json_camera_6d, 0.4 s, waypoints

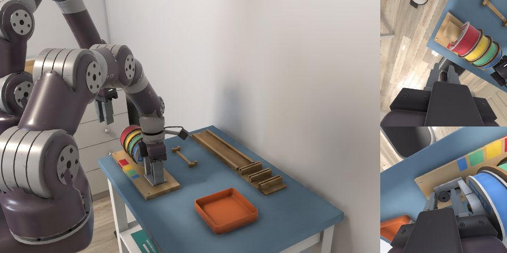R -99 147 1174, 5 90 44, -28 -41 87, 36. L -269 -24 1232, 5 90 44, 77 24 -59, 23. Base. Camera 681, -5 -90 -44
{"right": {"position": [-0.099, 0.147, 1.174], "rotation": [-0.959, 0.162, -0.231, -0.278, -0.410, 0.869], "gripper": 0.036}, "left": {"position": [-0.269, -0.024, 1.232], "rotation": [0.636, -0.368, 0.678, 0.770, 0.243, -0.590], "gripper": 0.023}, "base": [0.000, 0.000, 0.000]}

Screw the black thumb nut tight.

{"right": {"position": [-0.099, 0.147, 1.174], "rotation": [-0.495, 0.401, -0.771, -0.868, -0.182, 0.463], "gripper": 0.036}, "left": {"position": [-0.269, -0.024, 1.232], "rotation": [0.636, -0.367, 0.678, 0.770, 0.242, -0.591], "gripper": 0.023}, "base": [0.000, 0.000, 0.000]}
